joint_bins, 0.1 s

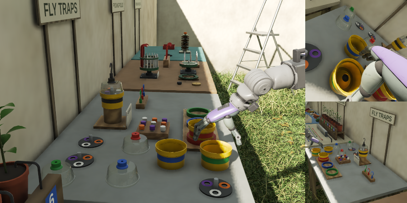R joints -14 81 38 -19 -48 33, 657 120 86, 0 0 -100, 98 -18 0, 93, tips 15 -23 116, 21 115 111, 4 118 115, -12 118 111, -29 113 90. Torso joints 672. Base. Camera 833 1066 521, 3 -95 -30, -100 -4 0

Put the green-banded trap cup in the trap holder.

128 125 129 127 131 130 255 128 128 128 128 128 128 128 128 128 128 128 128 128 128 128 128 128 128 128
